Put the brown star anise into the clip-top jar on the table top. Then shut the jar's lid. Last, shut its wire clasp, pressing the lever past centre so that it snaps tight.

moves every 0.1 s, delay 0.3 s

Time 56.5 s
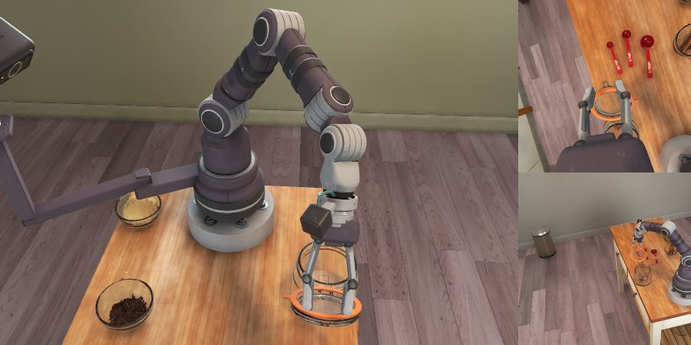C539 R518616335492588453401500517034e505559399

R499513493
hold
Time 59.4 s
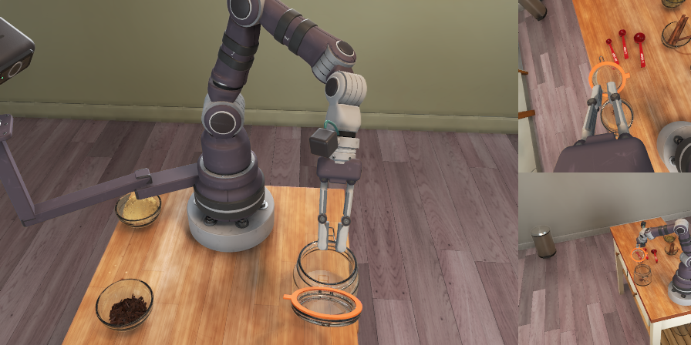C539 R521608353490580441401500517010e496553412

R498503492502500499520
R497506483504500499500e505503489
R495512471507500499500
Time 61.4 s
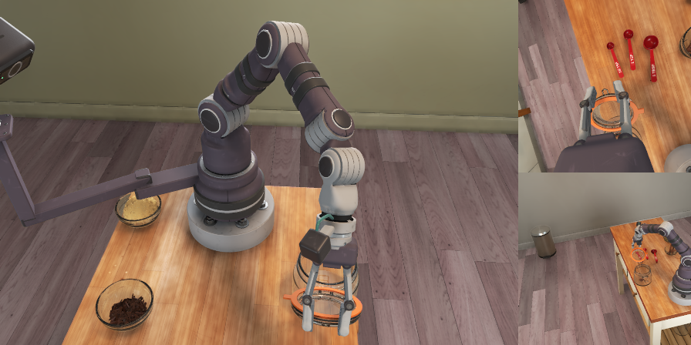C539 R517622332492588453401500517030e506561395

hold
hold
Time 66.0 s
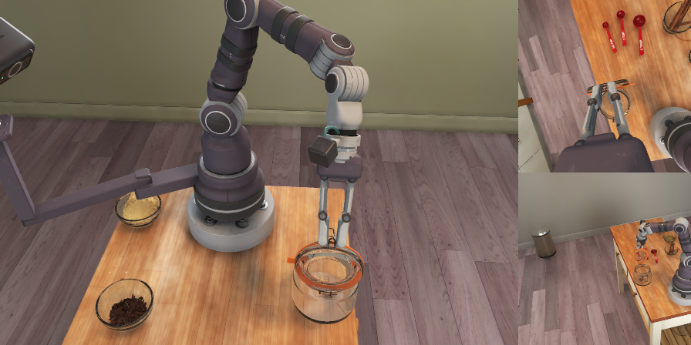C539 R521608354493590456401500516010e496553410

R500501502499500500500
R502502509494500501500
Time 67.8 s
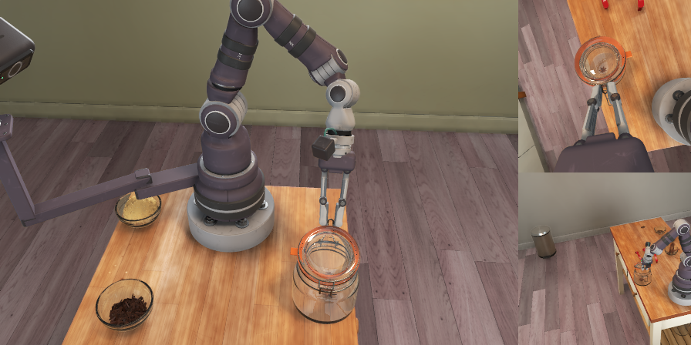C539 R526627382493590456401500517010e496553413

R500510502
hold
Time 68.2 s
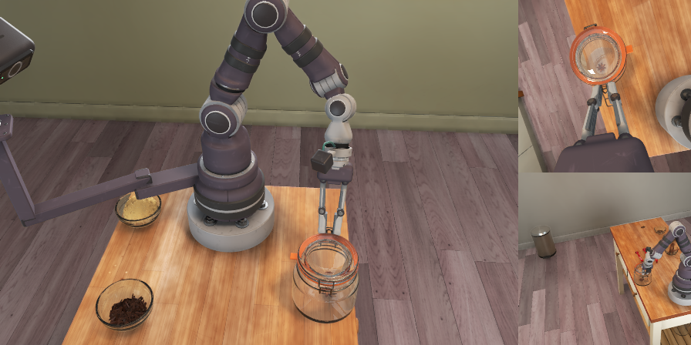C539 R526633383493590456401500516010e501554412

hold
R500501500500500500510
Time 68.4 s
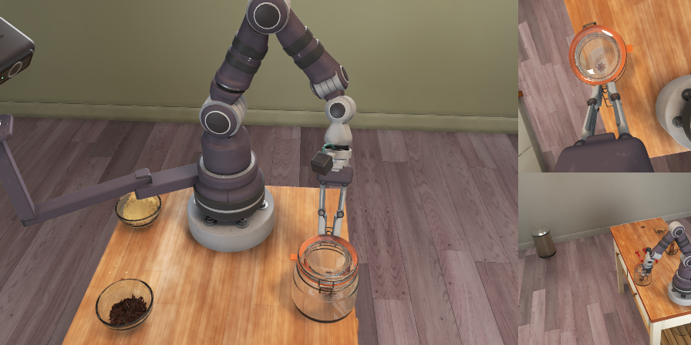C539 R526634383493590457401500517010e502555412

R500501500500500500504
R501501503502501502500
R503500510505502506500
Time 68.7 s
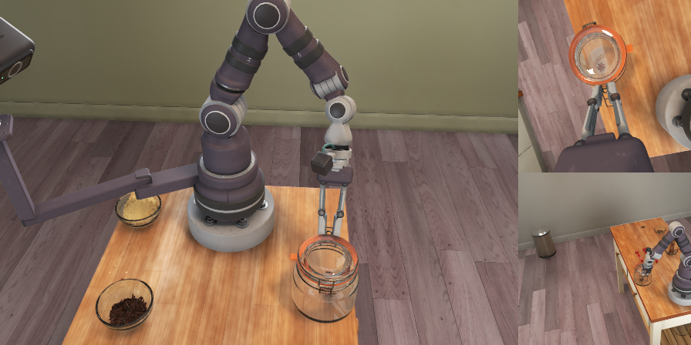C539 R526634383493590457401500517010e502555412

R506501515509503511500
R510503516512504516500
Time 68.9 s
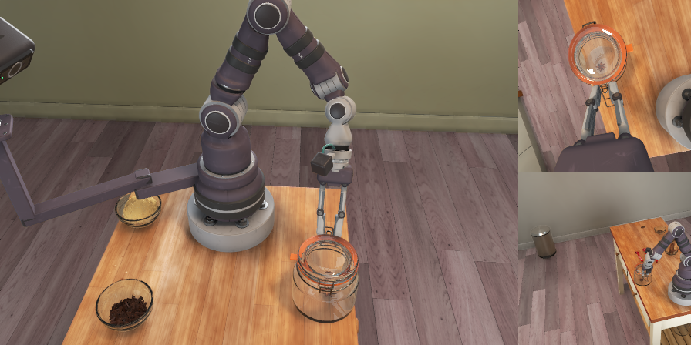C539 R526634383493590457401500517014e502555412

R514506512515504518500
R518509506516505519500
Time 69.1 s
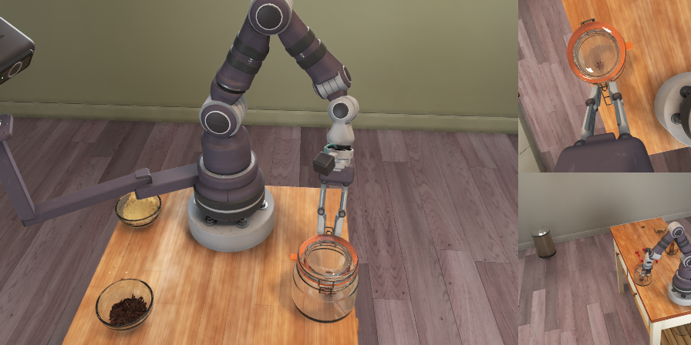C539 R526634385489591459402496518014e503555412

R520511501516505519500
R522513497516505519500
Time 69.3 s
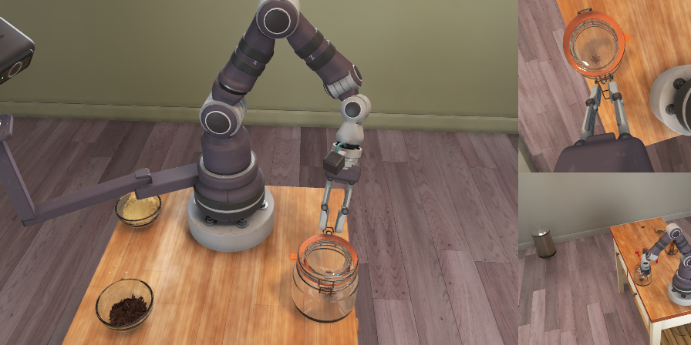C539 R528634387481592465403487519014e505556411

R522514496516505519500
R522515496517505518500
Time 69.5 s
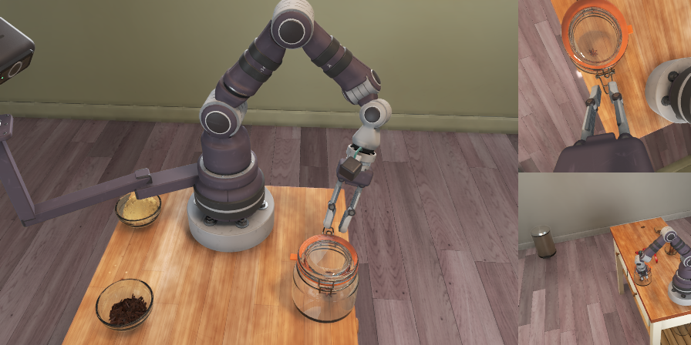C539 R530636388471592474405475520014e510559410

R518517497517505517500
R513520498517505517500
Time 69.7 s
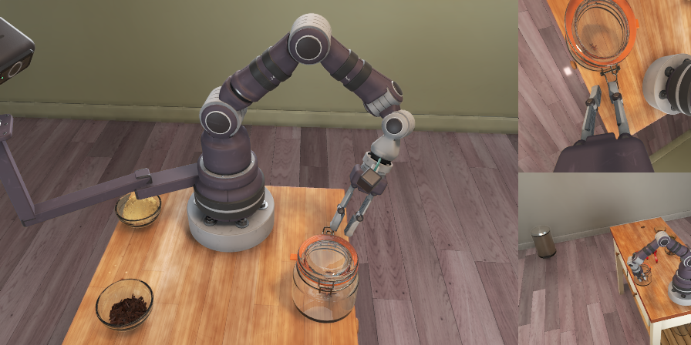C539 R534638388460590482409464520014e517565409

R507520499515504515500
R501519500513503513500
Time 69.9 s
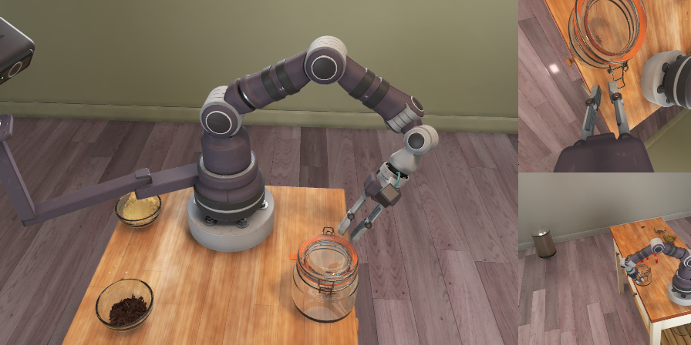C539 R537640387451587492414453519014e523573408

R498514500509502509500
R498510500506501506500
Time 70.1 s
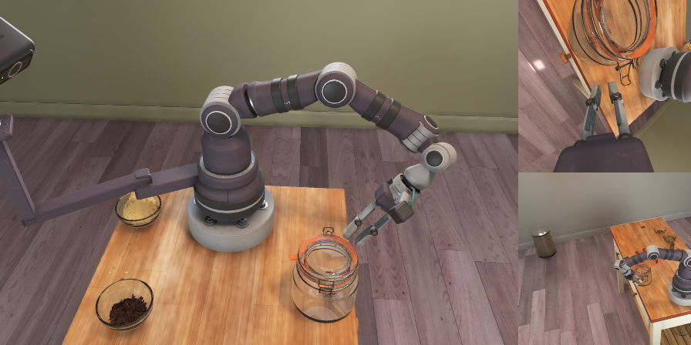C539 R539643387443582501419444517014e527582406

R499505500503501503500
hold
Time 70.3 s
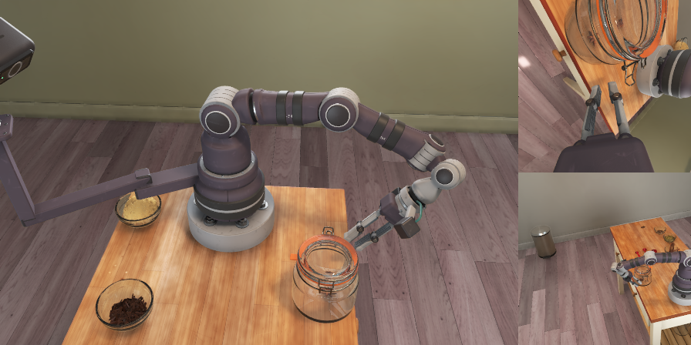C539 R539646387438578508423438514014e529591404

R500501500
hold
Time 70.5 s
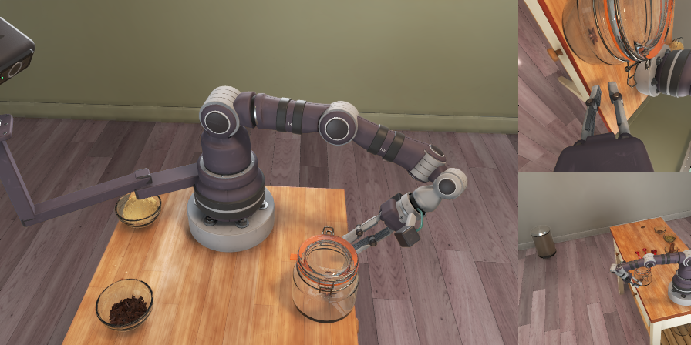C539 R539647387435576510425435513014e529597402

hold
R494501501
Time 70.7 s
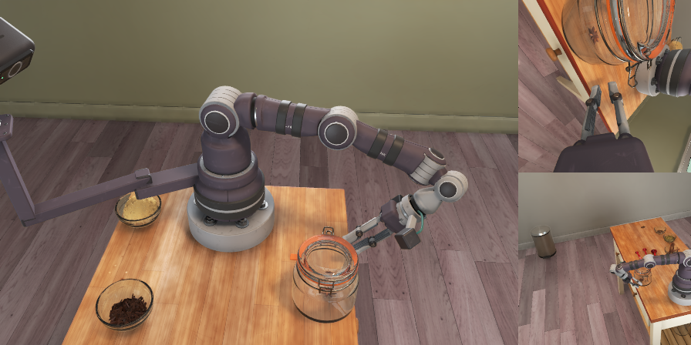C539 R539648387435575511426434512014e529598402

R488501502500499500500
R484498504
R485495505
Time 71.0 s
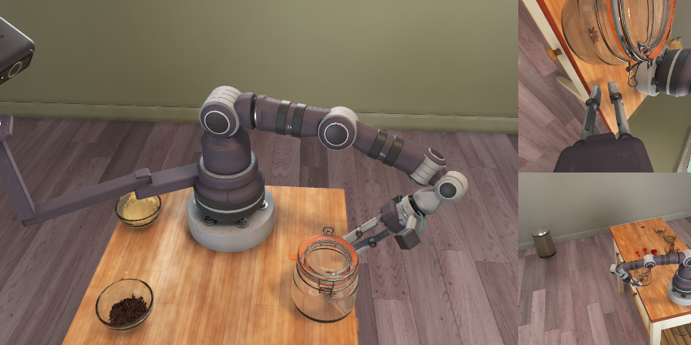C539 R539648387435575511426434513014e529599401

R489490506
R494487505
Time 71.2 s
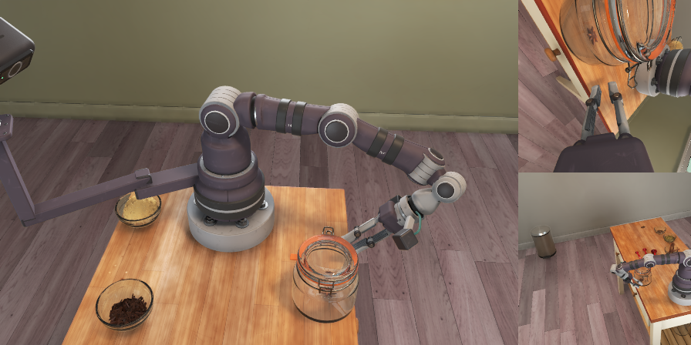C539 R538648387435575511426434513014e529596402

R497484502
R499483499
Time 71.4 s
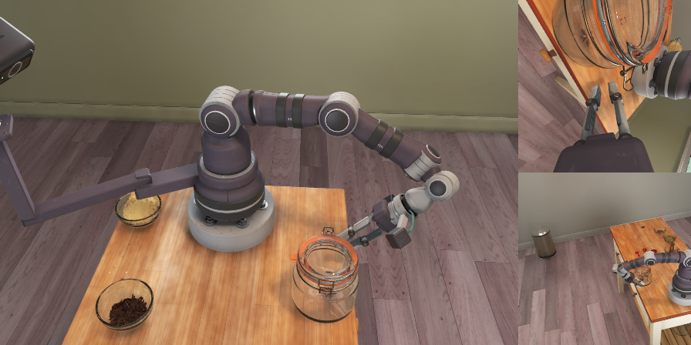C539 R535648387435575511426434512014e529592403

R500483496
R500484494
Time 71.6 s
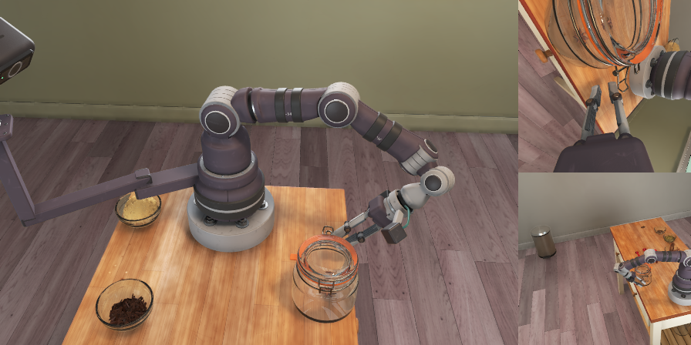C539 R534646388435575511426434512014e528588404

R500485493
R500486493
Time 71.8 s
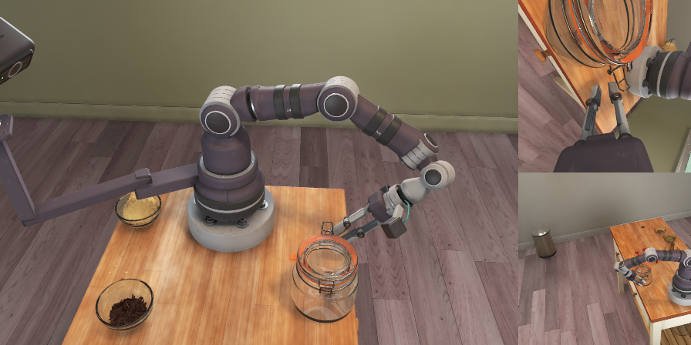C539 R534643388435575511426434512014e528586404

R500488494
R500489494
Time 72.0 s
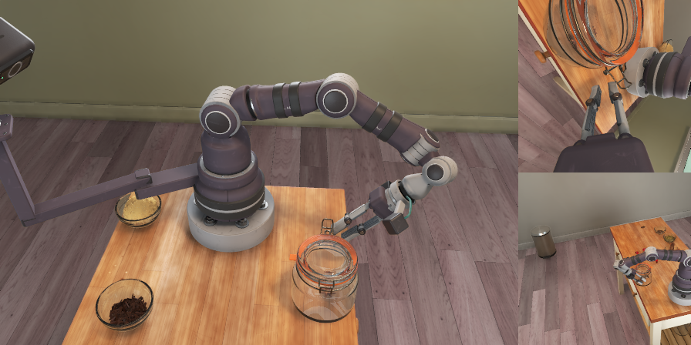C539 R534641388435575511426434512014e528585404

R499492494
R499494494
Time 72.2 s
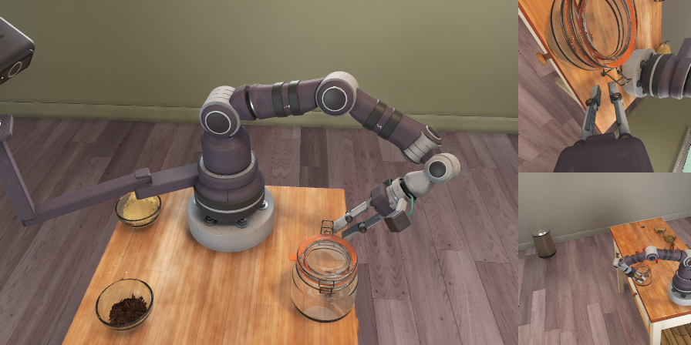C539 R534639387435575511426434512014e527585404

R499496493
R499497493499500499500
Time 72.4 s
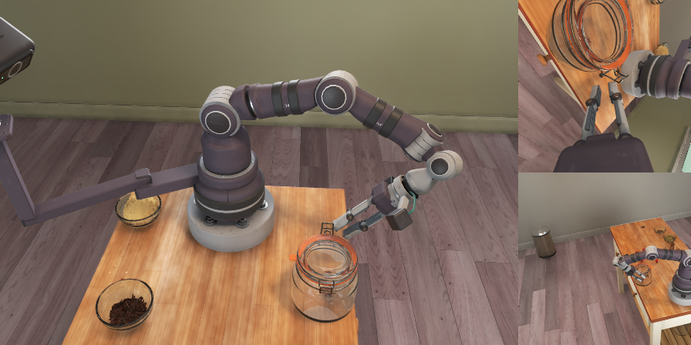C539 R534637386435575511426434512014e527584404

R500495497497499495500
R500492501495498489500
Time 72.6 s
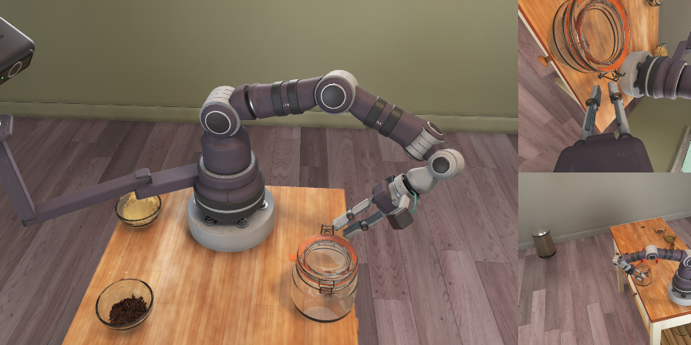C539 R533636385435575511426434512014e527584404

R499489502492498484500
R495487501491498480500
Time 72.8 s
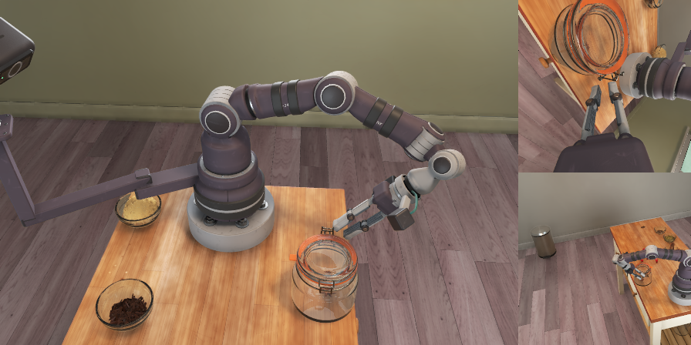C539 R533635384435575511426434512014e527584403

R492487499490497478500
R489488497489497477500
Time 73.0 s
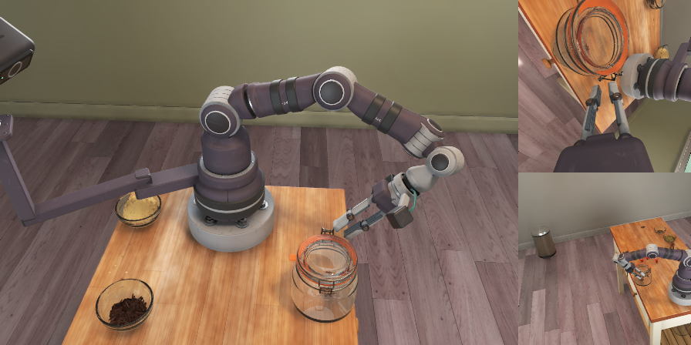C539 R533634383438578509423438513014e526581404

R488488495489497477500
R487489494489497477500
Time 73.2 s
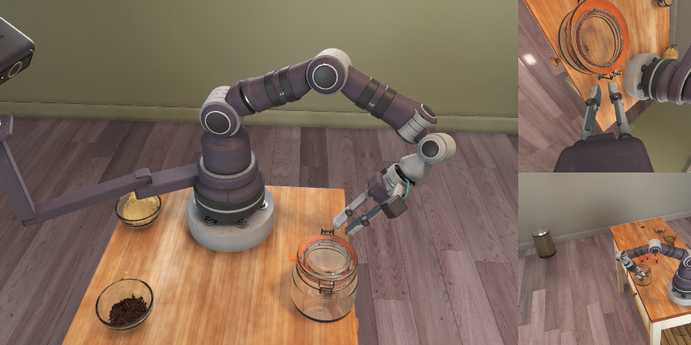C539 R533633384446584505417446515014e523574405

R487489494489497477500
R487489494490497477500
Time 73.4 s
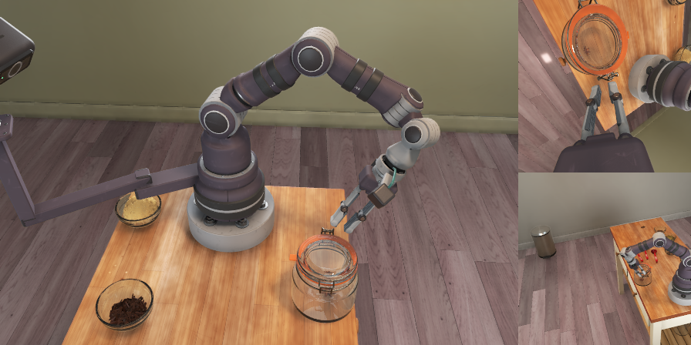C539 R532631383457590499411457516014e517566404

R489490495491498479500
R491492496493498483500
